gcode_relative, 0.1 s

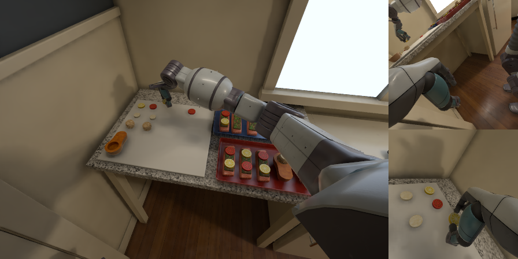R 871 -216 963, 1 -1 -100, 100 0 1, 20, tips 24 30 133, 25 86 135, 9 54 86. L 271 245 787, 5 -7 -100, -49 87 -8, 35, tips 22 -30 153, 30 -85 155, 6 -86 154. Base. Head -25 46. Camera 113 -33 1542, 63 -29 -72, -42 -91 0

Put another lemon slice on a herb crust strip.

T1 G91 G1 X-13.8 Y-18.3 Z2.1 A0.0 B0.0 C0.0 S18.5
T2 G91 G1 X0.0 Y0.0 Z0.0 A0.0 B0.0 C0.0 S34.7
